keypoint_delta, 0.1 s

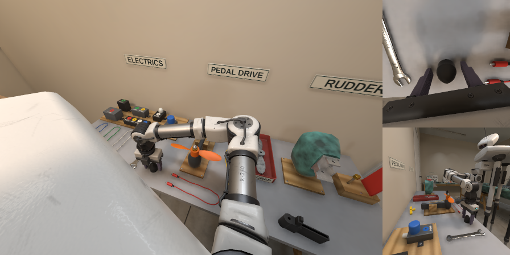R -185 583 394, 2 100 0, 98 -2 -20, 62. Base. Camera 600, 0 64 77, 100 0 0

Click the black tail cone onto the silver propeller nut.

R501502500537499492459501508 B500500500
